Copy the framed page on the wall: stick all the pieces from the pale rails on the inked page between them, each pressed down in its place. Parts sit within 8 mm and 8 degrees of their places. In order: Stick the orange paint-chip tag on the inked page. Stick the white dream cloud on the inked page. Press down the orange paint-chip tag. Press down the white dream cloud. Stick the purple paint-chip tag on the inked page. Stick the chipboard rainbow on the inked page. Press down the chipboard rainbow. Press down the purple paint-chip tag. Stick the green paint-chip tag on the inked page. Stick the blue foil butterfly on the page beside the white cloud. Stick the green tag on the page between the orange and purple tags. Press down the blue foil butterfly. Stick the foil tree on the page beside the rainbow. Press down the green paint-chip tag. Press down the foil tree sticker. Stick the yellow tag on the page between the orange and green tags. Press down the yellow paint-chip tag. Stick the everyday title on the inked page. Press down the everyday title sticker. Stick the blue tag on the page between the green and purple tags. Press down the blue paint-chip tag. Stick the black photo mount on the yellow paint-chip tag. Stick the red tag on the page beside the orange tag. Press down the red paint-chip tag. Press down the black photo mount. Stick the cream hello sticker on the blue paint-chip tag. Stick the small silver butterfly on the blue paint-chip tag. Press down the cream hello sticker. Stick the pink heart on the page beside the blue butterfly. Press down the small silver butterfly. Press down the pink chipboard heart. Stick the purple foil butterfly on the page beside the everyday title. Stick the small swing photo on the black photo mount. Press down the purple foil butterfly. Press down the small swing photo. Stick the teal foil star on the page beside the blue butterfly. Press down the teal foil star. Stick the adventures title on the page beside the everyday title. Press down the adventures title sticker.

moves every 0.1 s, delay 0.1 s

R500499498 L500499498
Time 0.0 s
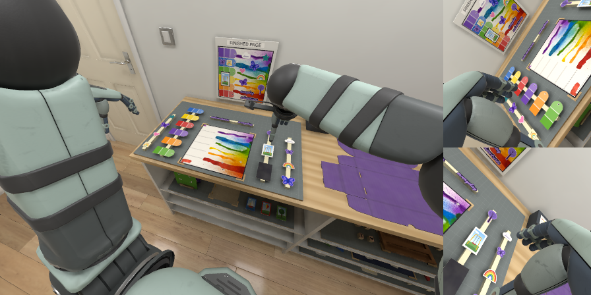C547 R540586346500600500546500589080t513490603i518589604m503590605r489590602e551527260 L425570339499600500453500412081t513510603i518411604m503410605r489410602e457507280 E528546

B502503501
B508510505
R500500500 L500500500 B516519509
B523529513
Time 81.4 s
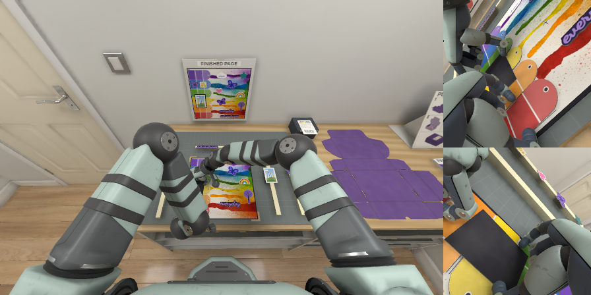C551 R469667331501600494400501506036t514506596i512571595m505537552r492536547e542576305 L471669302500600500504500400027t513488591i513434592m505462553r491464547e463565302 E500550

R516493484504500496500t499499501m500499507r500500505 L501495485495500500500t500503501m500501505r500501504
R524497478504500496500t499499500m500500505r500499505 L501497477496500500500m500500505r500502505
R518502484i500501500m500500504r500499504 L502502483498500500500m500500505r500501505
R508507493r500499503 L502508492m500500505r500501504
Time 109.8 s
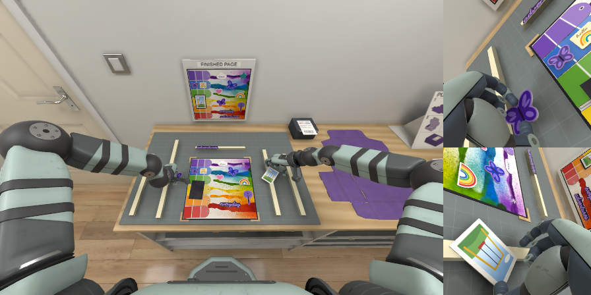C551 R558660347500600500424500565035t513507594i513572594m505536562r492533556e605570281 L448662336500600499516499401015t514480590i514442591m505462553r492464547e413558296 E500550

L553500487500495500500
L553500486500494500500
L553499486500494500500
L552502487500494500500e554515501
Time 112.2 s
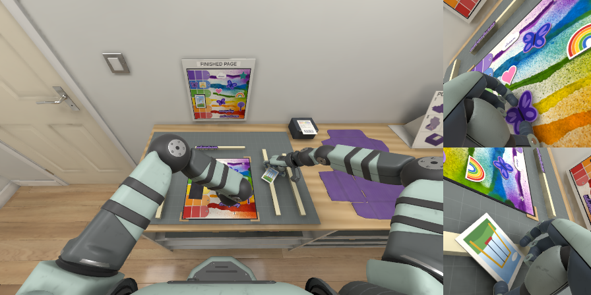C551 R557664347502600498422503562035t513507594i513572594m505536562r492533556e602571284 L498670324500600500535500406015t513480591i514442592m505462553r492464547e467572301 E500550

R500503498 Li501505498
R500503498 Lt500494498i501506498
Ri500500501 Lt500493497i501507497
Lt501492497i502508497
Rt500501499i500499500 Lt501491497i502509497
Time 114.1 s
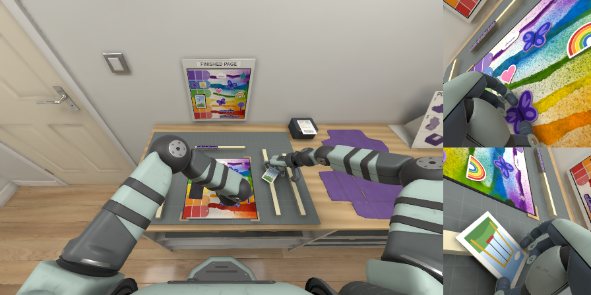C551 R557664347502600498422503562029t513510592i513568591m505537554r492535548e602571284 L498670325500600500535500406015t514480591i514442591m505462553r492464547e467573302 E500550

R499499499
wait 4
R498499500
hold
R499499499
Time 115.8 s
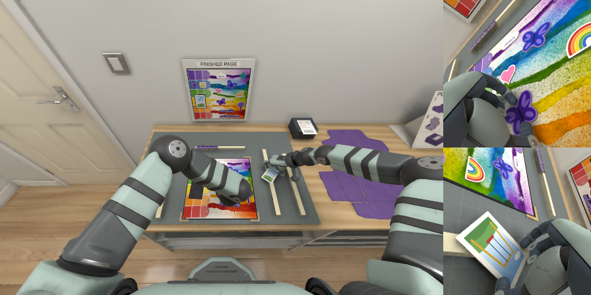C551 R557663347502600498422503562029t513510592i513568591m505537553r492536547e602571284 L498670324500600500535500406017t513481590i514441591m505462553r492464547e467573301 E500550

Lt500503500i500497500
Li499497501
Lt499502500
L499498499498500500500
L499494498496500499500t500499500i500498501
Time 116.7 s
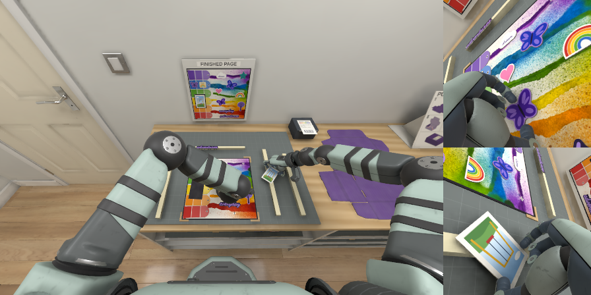C551 R557663347502600498422503562029t513510592i513568591m505537553r492536547e602571284 L499668321503600493535492407021t513484590i514437591m505463554r492465548e465570302 E500550

L500508497m500500505r500501505
Rt499510498i502489497r500501499 L499505499m500501504
R494497499500497500500 L500500498501500500500
R486492497500493500500 L500494498503500501500
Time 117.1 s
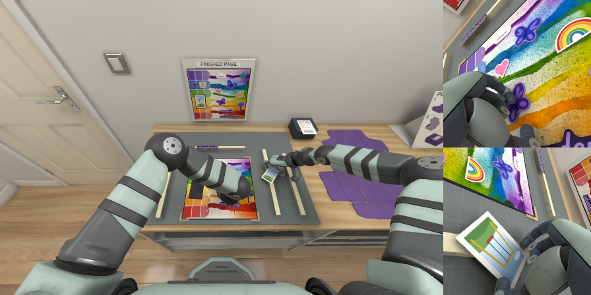C551 R557663347502600498421503562030t513510592i513568591m505537553r492536547e601571285 L500669320503600491535491407020t513483590i514439590m505464561r492467554e466572302 E500550

R473491495500491500500 L496487500504503501500m500500501r500500501
R459494492500490500500 L489483504503507500500t501497499i501503499r500499500
R448496490501490500500 L476485510502509500500t501493499i501507498m500500498r500500498
R446498490501491500500e477503518 L463489517501510500500t501499500i500501500m500500501r500500501
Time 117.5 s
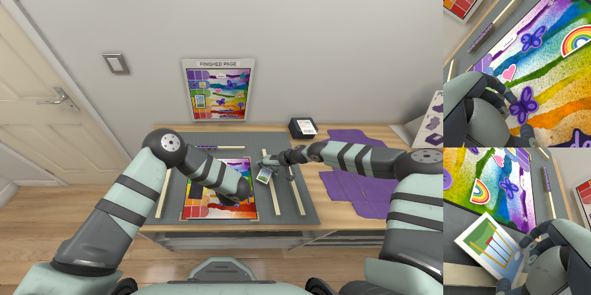C551 R546661345502600498414503552030t512510592i514568591m505537553r492537547e597569288 L497665321502600495530495405019t513483590i514438591m505464562r492466555e463567302 E500550

R446499490500490501500e474505518 L455492522501511500500t500497500i500503500m500500499r499500500e444487506
R447500490500490501500e472504518 L452495523501511500500t500503501i499497501m500500501r500500501
R448499490500490501500e470503517 L453498522500510500500r500500501
R448498490500490500500e467504517 L453498523501510500500m500500501
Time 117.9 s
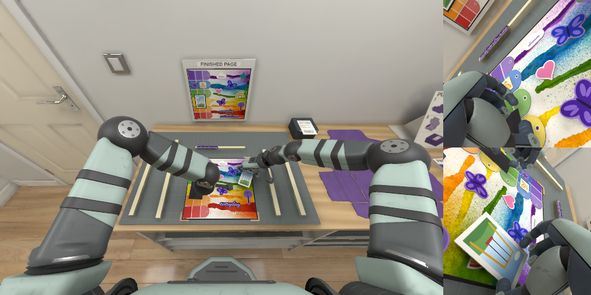C551 R523661341502600499408502539030t512510592i514568591m505537553r492537547e587569295 L480662330501600496515496401014t514479590i514442591m505464561r491466555e442561304 E500550

R448499490500491500500 L453499523501511500500t500501500
R448499490501491501500 L452500523501511500500
R449499491501490501500 L453500523501511499500
R448499491500490501500 L453498524501511500500
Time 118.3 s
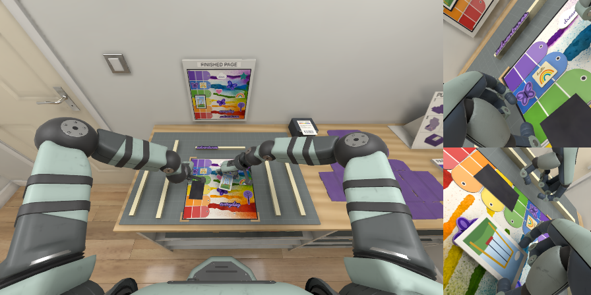C551 R500661337501600499403501525030t512510592i514568591m505537553r492537547e573571302 L460662340500600497500497400018t514482590i514439591m505464562r492466556e419559299 E500550

R448500490500491501500 L454498523501511500500
R449501490501490501500t502511498e457510505 L454499523501511500500
R457504491501490500500e461513502 L454500522501511500500
R471509493500491500500 L454499522501511500500
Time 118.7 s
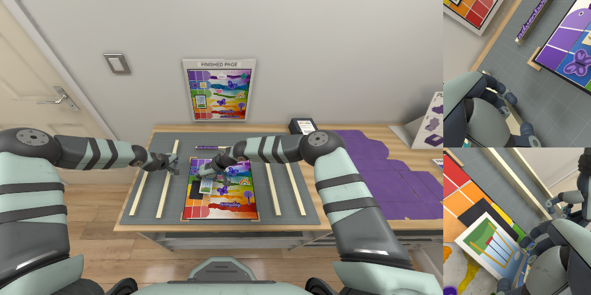C551 R477662333500600500400500509030t512510592i514568591m505537553r492537547e554574305 L439662351500600498483498401018t514482590i514439591m505464562r492466556e404560291 E500550

R484508496500493501500 L454498523502511500500
R495503498 L454498524502510500500
R501500499 L461500519501510501500
L470499514501510501500
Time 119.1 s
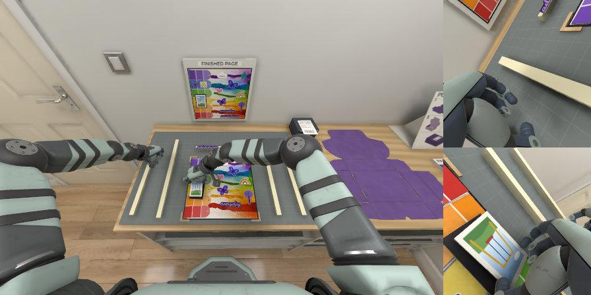C551 R469664331500600500400500500030t513510592i514568591m505537553r492537547e546577305 L418661362501600499468500405018t514482590i514439591m505464562r492466556e399564288 E500550

L482499508501508500500
R501499499500499500500
L500499499500501500500
hold
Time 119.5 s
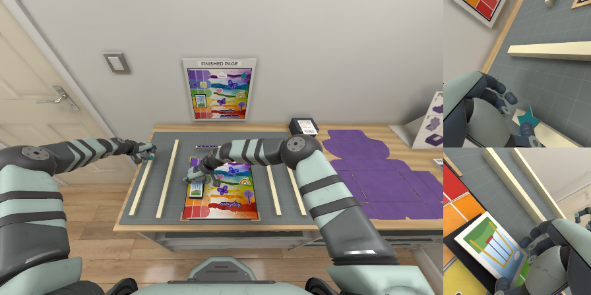C551 R469664331500600500400500499030t514510592i514568591m505537553r492537547e546577305 L409662366500600500457500410018t514482590i514439591m505464562r492466556e399568289 E500550

hold
hold
R501500499
R503500499 L503498499
hold
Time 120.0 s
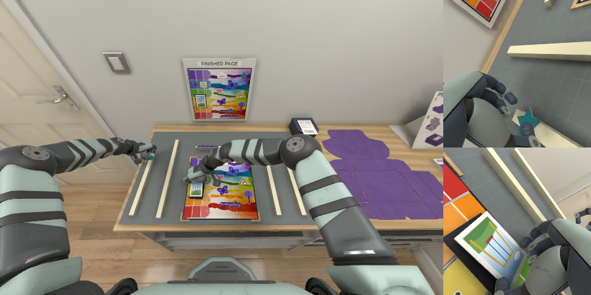C551 R469664331500600500400500499030t514510592i514568591m505537553r492537547e546577305 L409662366500600500457500410018t514482590i514439591m505464562r492466556e399568289 E500550

hold
hold
hold
R501505499498502500500
R502510499497504500500
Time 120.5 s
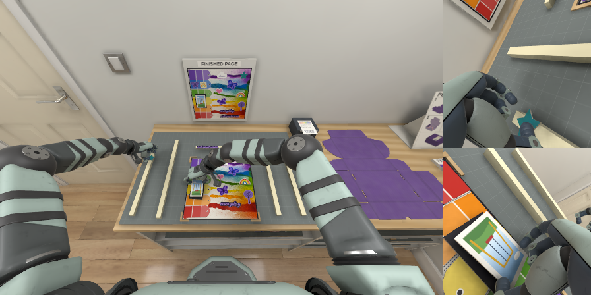C551 R469664331500600500400500499030t514510592i514568591m505537553r492537547e546577305 L410661366500600500457500410018t514482590i514439591m505464562r492466556e399568289 E500550

R502510499498503500500
R501507499t500508499i500492498
Rt500503500i500497500
R501500498t500500501i500501500 L501499498
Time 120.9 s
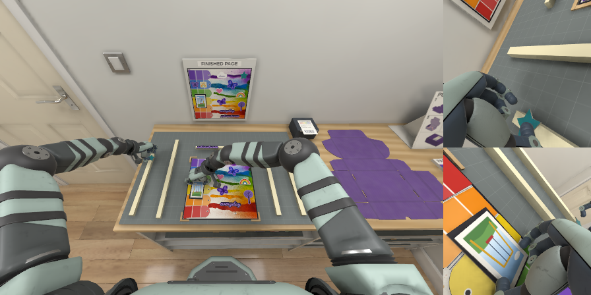C551 R469668331500600497400500503030t513510592i513568591m505537553r492537547e545580305 L410661366500600500457500410018t514482590i514439591m505464562r492466556e399568289 E500550

Rt500499501
Ri500501500
R501500499t500498500i500502500
Rt500496501i500502501
hold
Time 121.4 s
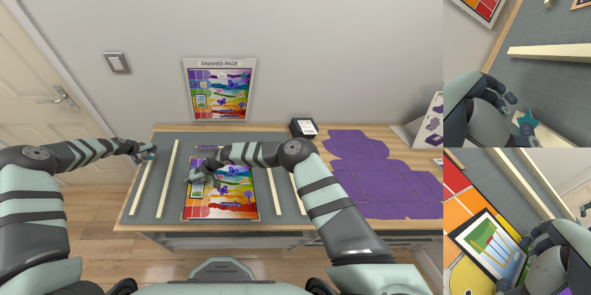C551 R469668331500600497400500503032t513509592i513570592m505537553r492537547e545580305 L410661366500600500457500410018t514482590i514439591m505464562r492466556e399568289 E500550

Rt500496502
R501499498 L501500499
R503496497501500498500 L501505499502499499500
R507494496501500496500t501497501 L501511499504499498500
R515493492502500496500t501500500m500499502r500499502 L500511498
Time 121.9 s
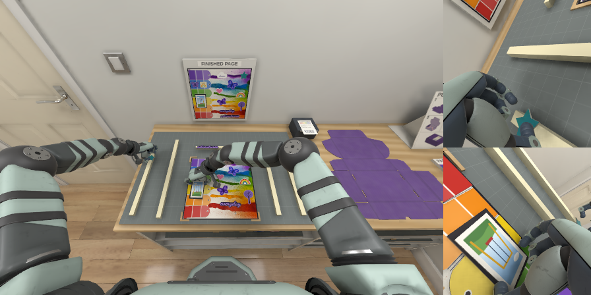C551 R470667331502600497400502503035t513506594i513571592m505537553r492537547e545579305 L410662366501600501457501410018t514482590i514439591m505464562r492466556e399569289 E500550

R521495488502500496500t500502499m500500505r500499504 L500508498t500498500i500501500
R517502490m500499506r500499504 L502503499t501495500i501505500
R507508496t499502499m500500505r500499505 L502501499
R501507499t499501499i499500500m500500504r500499504 Li500505500
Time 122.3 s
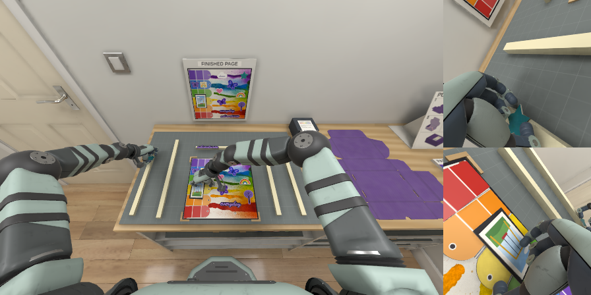C551 R476666328507600500400507503034t513507593i513571592m505537558r492535550e550574306 L410666366502600503458504409016t514480590i514441591m505464562r492466556e398573289 E500550

Rr500499504 Lt500498500i500504500
R501497500501500501500i499502501 Lt500501500i499500500
R503490500501501503500i499503503 Lt500498499i501504498m500500499r500500499
R509484500500505503500t500496504i500506506 Lt500494498i501507497m500500497r500500497
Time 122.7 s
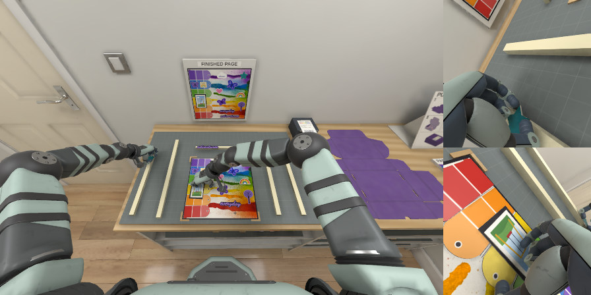C551 R477666328505600500400505503033t512508592i512571592m505537562r492534555e551574306 L410666367502600503458504410012t515479590i514444592m505464562r492466556e399573290 E500550

R518483500500510501500t500492509i500508509m500500501e526491499 L501500498t500492498i502509496
R531481500500512500500t501492510i500508509 L501496498m500500497
R542480501500513501500t500495507 L502492499t500491497i502511496m500500497r500500498
R549484501500513501500 L510488498t500490496r500500498
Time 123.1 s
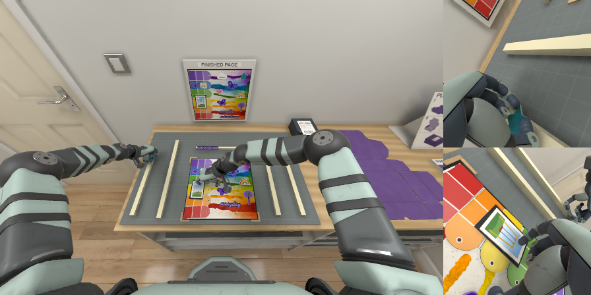C551 R487660328503600500402503517047t513499602i512581603m505537562r492534555e566569303 L410667366502600503458504409012t515479591i515445592m505464559r492466553e399572289 E500550

R552489500500512500500t500499501 L521487497t500493497i500508497m500500497r500500498e502491501
R553492500500512500500 L537490497t500495498i500505498r500500498e507491504
R552493501500513501500 L549495497m500500498r500500498
R552493502500513501500 L555498497m500499498r500499498
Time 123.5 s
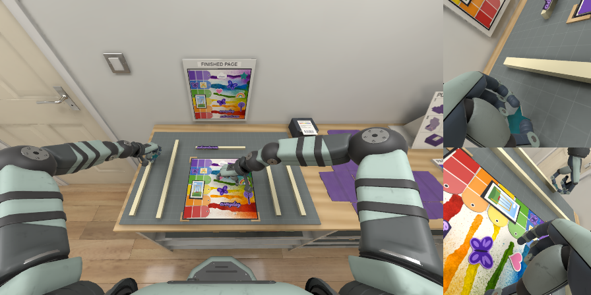C551 R506655329503600499406503534048t513498604i512581604m505537562r492534555e581565298 L418662366502600503458504409012t514479591i514445592m505464556r492466551e399568289 E500550

R552493501500512500500 L556499497499500501500
R552494501500512500500e537498472 L556499497
R552493501500512500500e535501470 L556498497
R552493501500512500500 L555499496r500499499
